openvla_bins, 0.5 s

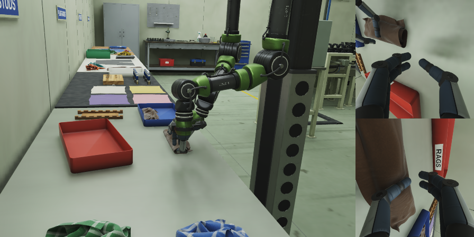R -20 69 1359, -84 54 -2, -50 -79 -35, 15, tips 0 -16 144, 12 16 146, -12 16 147. L 2 103 1161, -14 64 75, 16 76 -62, 16, tips 0 17 145, 12 -16 146, -12 -16 146. Base. Camera 1316, 4 -96 -29

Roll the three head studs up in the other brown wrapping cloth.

141 128 131 128 128 128 48 128 127 129 128 128 128 128 128 128 128 128 128 128 128 128 33 128 128 128 128 128 128 128 128 128 128 128 128
